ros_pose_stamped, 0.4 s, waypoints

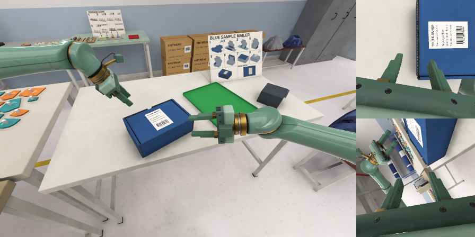R 493 -2 961, 4 97 -24, -26 -22 -94, 50. L 612 271 960, 26 -39 -88, -87 -50 -3, 50. Base. Head 7 44. Camera 186 11 1288, 71 9 -69, 13 -99 0
right_pose: {position: {x: 0.4926, y: -0.0023, z: 0.9614}, orientation: {x: -0.779, y: 0.114, z: 0.064, w: 0.613}}
right_gripper: {position: 0.0504}
left_pose: {position: {x: 0.6122, y: 0.2708, z: 0.9600}, orientation: {x: 0.838, y: -0.488, z: 0.217, w: 0.108}}
left_gripper: {position: 0.0502}
base: {forward: 0.0000, left: 0.0000, turn_left: 0.000}
head: {pan: 0.126, tilt: 0.767}

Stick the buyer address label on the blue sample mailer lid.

right_pose: {position: {x: 0.4914, y: -0.0260, z: 0.9943}, orientation: {x: -0.778, y: 0.111, z: 0.065, w: 0.616}}
left_pose: {position: {x: 0.5284, y: 0.2991, z: 1.0076}, orientation: {x: 0.698, y: -0.652, z: 0.252, w: 0.156}}
base: {forward: -0.0002, left: 0.0004, turn_left: 0.000}
